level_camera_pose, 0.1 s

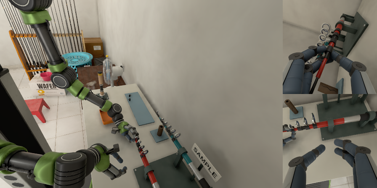R -32 569 269, 61 78 16, 28 -2 -96, 20, tips 0 -19 145, 12 18 146, -12 17 147. L 30 667 464, 65 -20 -73, 0 96 -27, 0, tips 0 8 143, 12 -16 143, -12 3 141. Base. Camera 747, 5 61 79, 100 -9 0
R492642317561578516528498404020t500500500i500500500m500500500 L507667366565480427500596473000t500500500i500500500m500500500 B500500500

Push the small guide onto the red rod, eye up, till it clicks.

L508666365565481426499597475000t500476486i500525493m500508496 B500500499
